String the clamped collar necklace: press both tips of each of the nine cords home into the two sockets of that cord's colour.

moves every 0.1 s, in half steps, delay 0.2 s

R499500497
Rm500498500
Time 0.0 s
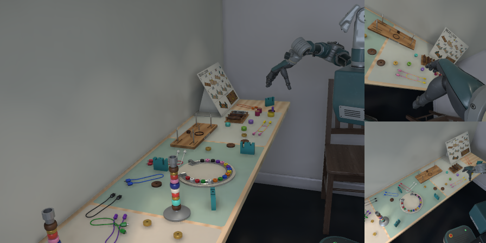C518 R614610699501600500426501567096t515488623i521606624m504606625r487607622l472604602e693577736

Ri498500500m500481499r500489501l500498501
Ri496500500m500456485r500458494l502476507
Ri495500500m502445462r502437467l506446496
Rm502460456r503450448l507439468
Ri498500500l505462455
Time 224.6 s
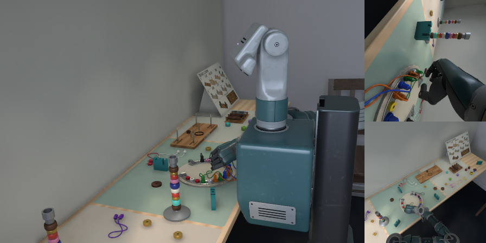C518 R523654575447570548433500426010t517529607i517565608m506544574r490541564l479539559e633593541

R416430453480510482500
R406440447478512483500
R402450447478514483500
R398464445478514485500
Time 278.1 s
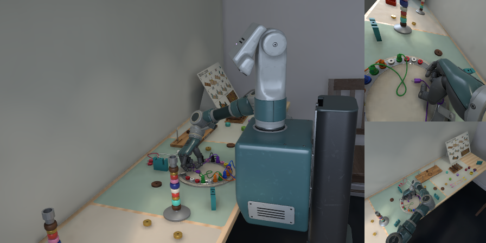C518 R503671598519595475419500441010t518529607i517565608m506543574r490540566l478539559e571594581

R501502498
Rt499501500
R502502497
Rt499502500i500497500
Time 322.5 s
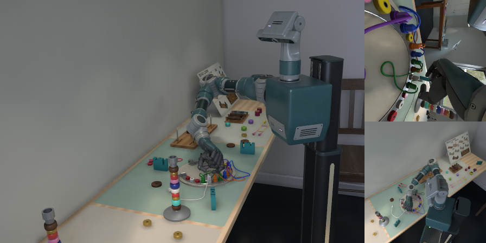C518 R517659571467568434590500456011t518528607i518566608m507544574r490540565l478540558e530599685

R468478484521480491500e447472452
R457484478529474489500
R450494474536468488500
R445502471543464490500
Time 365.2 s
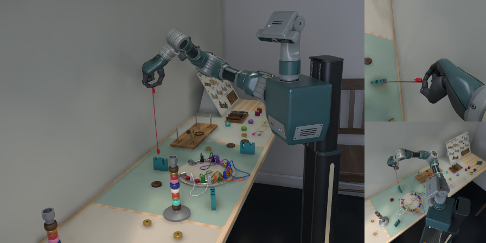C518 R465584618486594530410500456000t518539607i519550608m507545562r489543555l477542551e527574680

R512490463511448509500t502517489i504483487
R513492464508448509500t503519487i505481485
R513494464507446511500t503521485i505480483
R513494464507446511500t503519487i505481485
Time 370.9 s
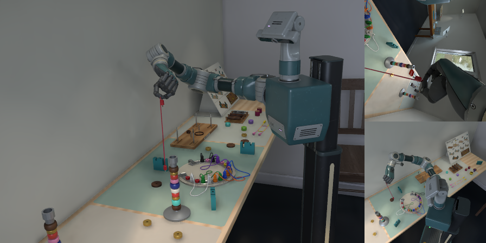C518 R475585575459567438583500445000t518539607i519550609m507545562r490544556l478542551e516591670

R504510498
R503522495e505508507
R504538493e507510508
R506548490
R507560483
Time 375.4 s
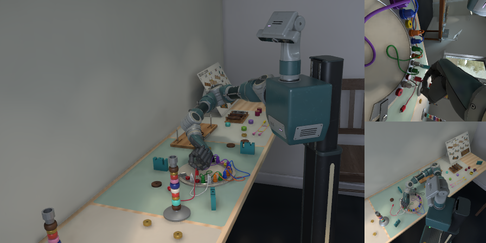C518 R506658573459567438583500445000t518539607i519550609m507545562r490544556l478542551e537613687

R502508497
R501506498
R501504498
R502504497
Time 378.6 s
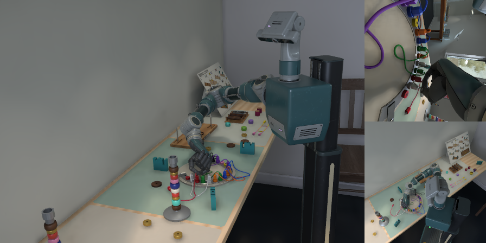C518 R505662573459567438583500445000t518539606i519550608m507545562r490544556l478542551e536614686

R502500501t500503497i500500495m499499507r500498506l501499503
R502498501501500498500t500491501i499513499m499500507r500498506l501497507
Rt499489502i498514500m500499508l500498504
R503490499t499488502i498513501r500500502
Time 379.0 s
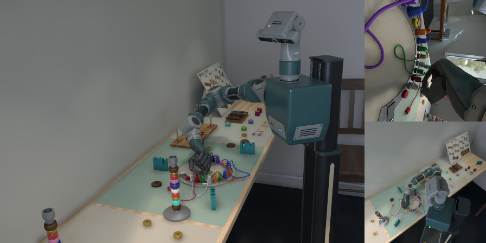C518 R505662573459567438583500445000t518539606i519552608m507544565r490542558l478541552e537614686

R501484498t500496500i499505501m500499504r500500502l500500502
R498476496505496498500i500500501r500500502l501500502
R493474492510490494500t500501499i500498500r500500502
R485474487515484490500l501500501
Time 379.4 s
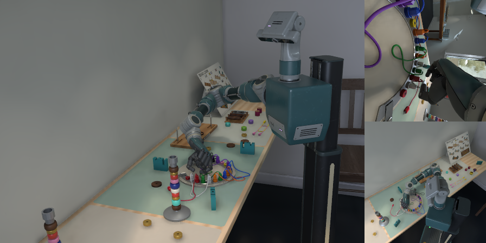C518 R505660573459567438583500445011t517528607i517566608m506543573r490541563l478539557e536613686

R477478484520478488500r500499501
R468486480528472486500r500499501l500500501
R463494477536466486500
R460502473540462486500
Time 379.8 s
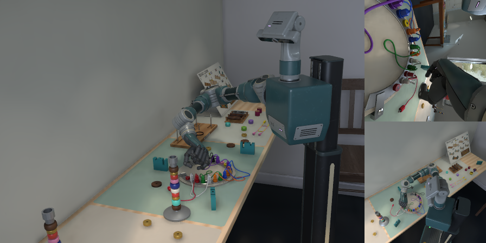C518 R502655571470575442589500454009t517529606i518565608m506543574r490541565l479539559e528613680

R460506473544460488500e415476383
R460508473544460491500
R459506475545460493500
R459508475547460499500
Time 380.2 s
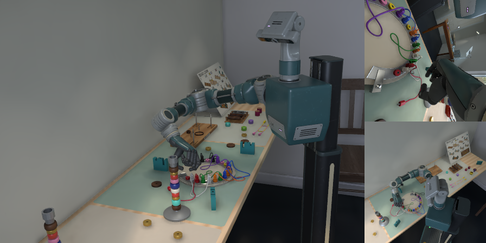C518 R493656566493593463598500483009t517529606i518565608m506543574r490540566l478539560e507609652

R459510475546460501500
R463518477542464503500e475468369
R468524480538468506500e487468380
R475524483530472508500e499478405
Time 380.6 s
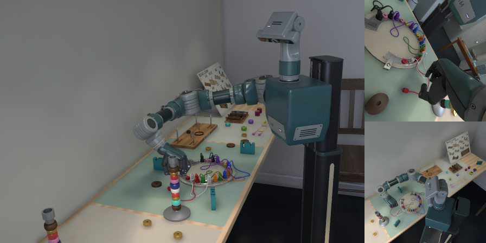C518 R485658563501599489600499508009t517529606i518565608m506543574r490540566l478539560e500605631

R482524487523478508500e502494423
R488522493515486506500
R493520496510492503500
R499514497
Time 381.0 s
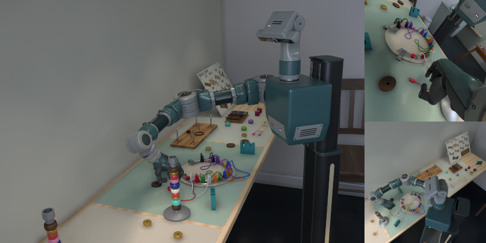C518 R479663560497599511596499528009t517529606i518565608m506543574r490540566l478539560e499600611

R502506497502498501500
R503502499
R503500499
hold
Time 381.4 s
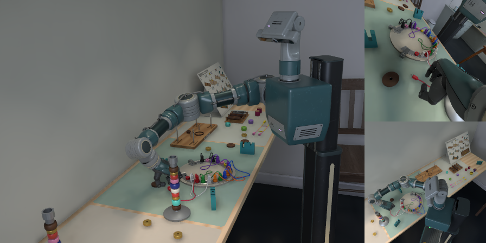C518 R478666560496599515595499531009t517529606i518565608m506543574r490540566l478539560e500602606

hold
R506500501505498503500
R509502505510496506500
R510508506515496506500e501492482
R510514506517496507500e500490475
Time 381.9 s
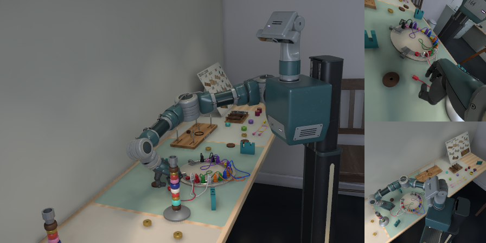C518 R478666560494598517595500532009t517529606i518565608m506543574r490540566l478539560e500602606

R509520505515496506500e502498476
R508526502510496503500e505506482
R503528502506498501500e505516482
R504528500
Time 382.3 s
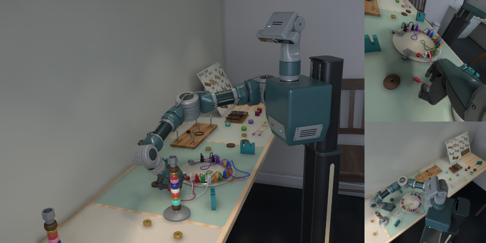C518 R479669562489596527594500535009t517529606i518565608m506543574r490540566l478539560e500600603

R503522499
R503514499
hold
R503504499
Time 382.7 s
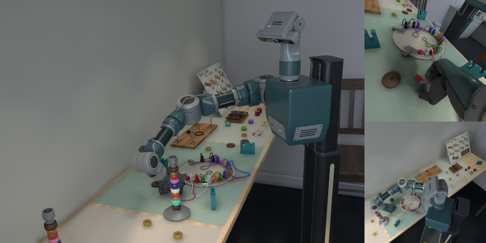C518 R479674562489595529593500536009t517529606i518565608m506543574r490540566l478539560e501603601

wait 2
R503502499t500502501i500498501
R502500501t500505501i500496501
Rt500505500i501495500
Ri501495500
Ri501495500
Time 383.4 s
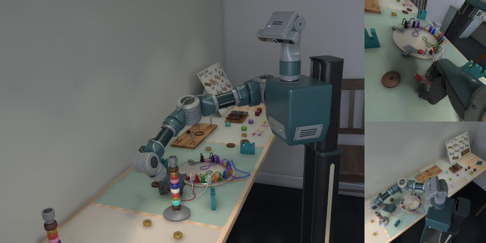C518 R479674562489595529593500536007t518531607i518563608m506543574r490540566l478539560e501603601

Rt500501500i500495500
Rt500502500i500495500
Rt500503500i500495500
Rt500503500i501495500
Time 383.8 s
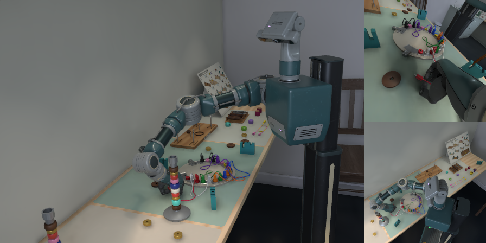C518 R479674563489595529593500536000t518535606i519557608m506543574r490540566l478539560e501603601

Rt500503500
Rt500503500i501496499
Rt500504500i501495499
hold
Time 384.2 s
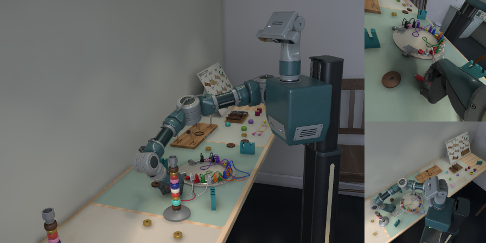C518 R479674563489595529593500536000t518537606i519552608m506543574r490540566l478539560e501603601

Rt500504498i500496497
R503494499498500499500t501515491i502487489m500500498r500500498l501500498
R503482499496500500500t503523483i504479481m500500497r500500497
R503466502492500498500t504523483i505479482m500500497l501500497
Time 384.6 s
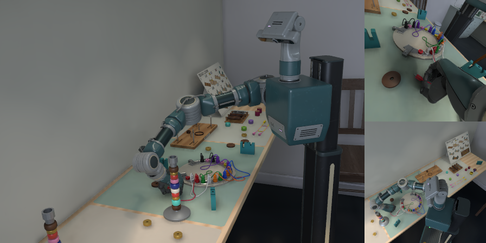C518 R479674562489595529593500536000t518538607i520551609m506543574r490540566l478539560e501603601

R503458502489502496500t503519487i504483486m500500497r500500497
R504454505482506495500t502515491i503486490m500500497r500500497l501500498
R505452507474510492500t502511494i502489493m500500497l500500498e491476552
R505456512466514490500t502513493i503488492m500500497r500500497l500500498e492480567
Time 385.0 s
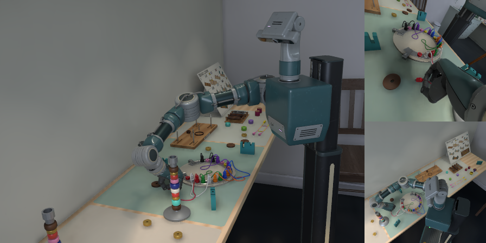C518 R480669563491597524594500535000t517540606i520550607m506543571r490540562l479539557e500601605

R508462514462518490500t502513492i503487491m500500497l500500498
R512474520456522489500m500500497r500501497l500501498
R511480525451526489500t503516490i504485489m500500497l500501498
R512484527449528492500t503518487i504483486r500501498
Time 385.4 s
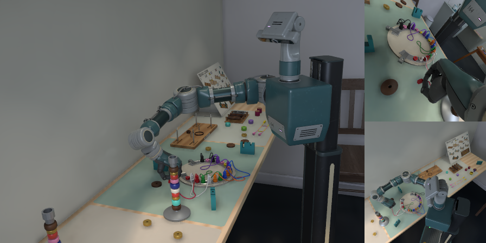C518 R481661564498600503597501526000t517540606i519550608m506543567r490540559l479539554e499597620

R514484528447528496500t504521485i505481484m500501498r500501499l500501499e533524617
R516486528446528497500t504523483i505479482l500501499e542524616
R515488527447526500500t505525481i506478480m500501499r500501499
R516490528452524503500r499501499l500501499
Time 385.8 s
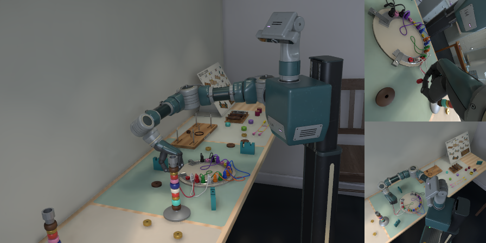C518 R483657568501594467600501507000t517540606i519549607m506544564r490541557l478541552e503601644

R521492528457522503500r499501499
R529498530466520504500t504523482i505479481
R533506530473516503500t503520486i504482485m500501499r500501499l500500499
R536510530482510504500t503516490i504485489m500501498r500501498l500501499
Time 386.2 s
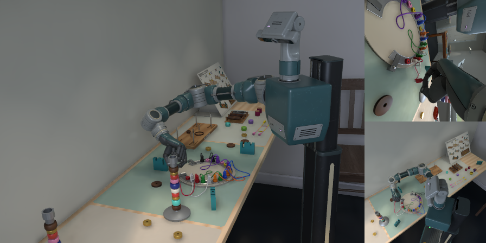C518 R486654573492578437599501488000t517540606i519549607m506545563r490542556l478542551e514607665

R535512527489504503500t502512493i503488492r500501499
R529510521495502502500l501500500
R523508516i503488491m500500501r500500501
R514504508t502513492
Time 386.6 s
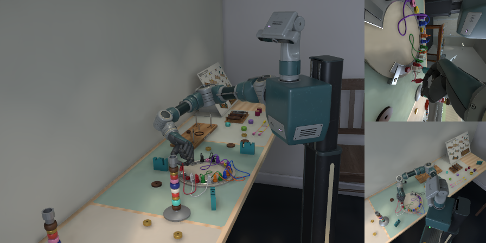C518 R493655579485567428598500480000t517540606i519549608m506546561r490543554l477543550e525610678

R508502502
hold
Rl500500501
hold
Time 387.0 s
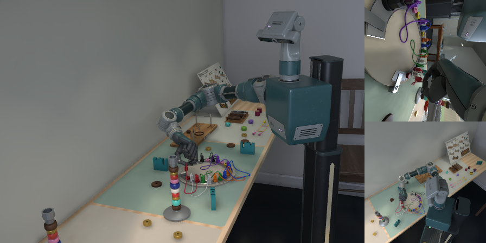C518 R496656581485567427598500479000t517540607i519550608m506546562r490543555l478542550e528610680

hold
hold
hold
hold
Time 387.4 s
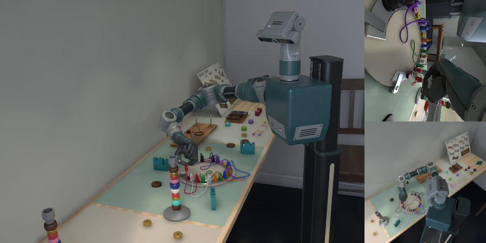C518 R496657581485567427598500480000t517540607i519550608m507546562r490543556l478542551e528610680

R503500499
R506506497
R510512494e498496499
R508514493e500500500
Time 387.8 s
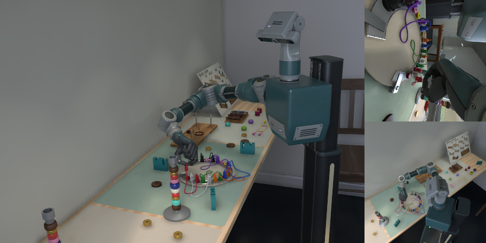C518 R496657581485567427598500480000t517540607i519550608m506546562r490543556l478542551e528610680

R505510496e498502496
R502508497
R502504497
R504504498
